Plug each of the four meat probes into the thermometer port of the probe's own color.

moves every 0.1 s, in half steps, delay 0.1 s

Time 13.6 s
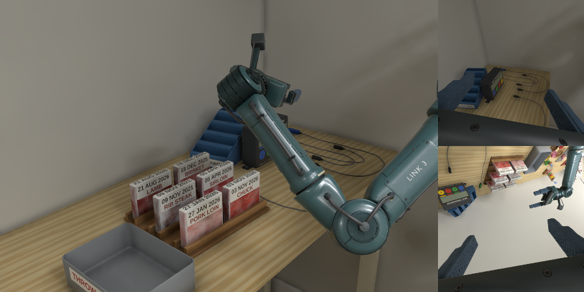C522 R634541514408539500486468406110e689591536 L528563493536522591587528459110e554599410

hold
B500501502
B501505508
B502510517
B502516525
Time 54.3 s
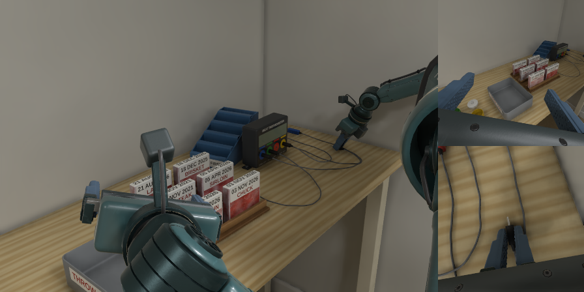C522 R597649606467588535572500569012e666568543 L477563372474522594594528520110e548599321

hold
R496488498
R485466491
R469446483
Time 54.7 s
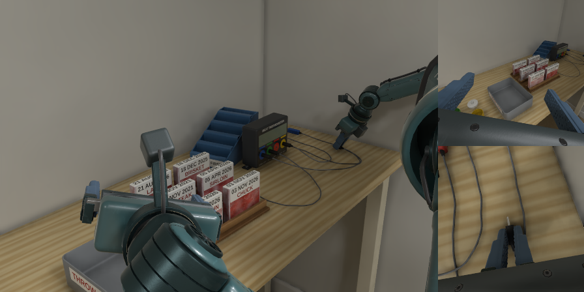C522 R596647606467588535572500569011e666567543 L477563372474522594594528520110e548599321

R455438474500496500500
R440450465
R427472455500496500500
R418490450500494500500
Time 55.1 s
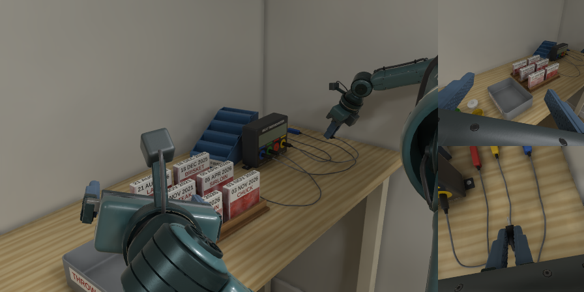C522 R585635599466587534571500571011e666565544 L477563372474522594594528520110e548599321

R415496449500494500500e455518510
R416500451498496501500
R419500451498496501500
R421506457500494500500
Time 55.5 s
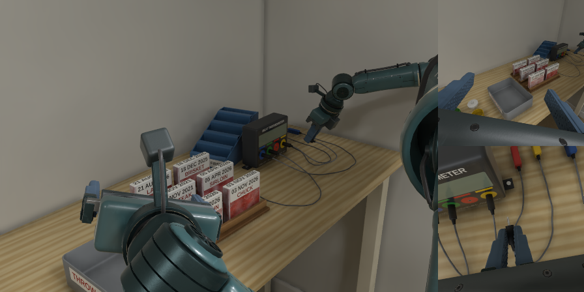C522 R567635588465588532568500573011e657569546 L477563372474522594594528520110e548599321

R426514474
R441522490
R458524505
R476520511
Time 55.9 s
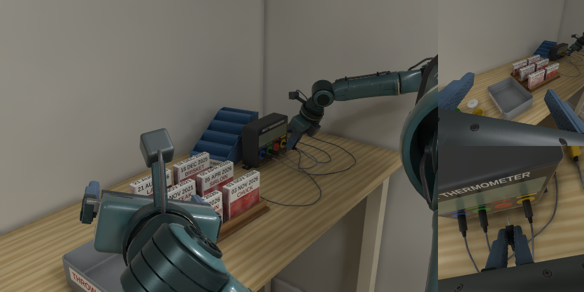C522 R551639584464588532566500575011e642576546 L477563372474522594594528520110e548599321

hold
hold
hold
hold
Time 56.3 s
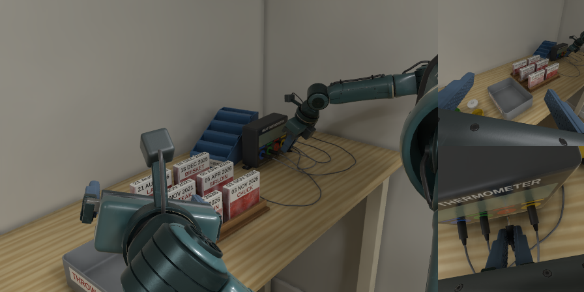C522 R550640585464588532566500575011e640577546 L477563372474522594594528520110e548599321

R495500504
R492500506
R491500507
R491500507
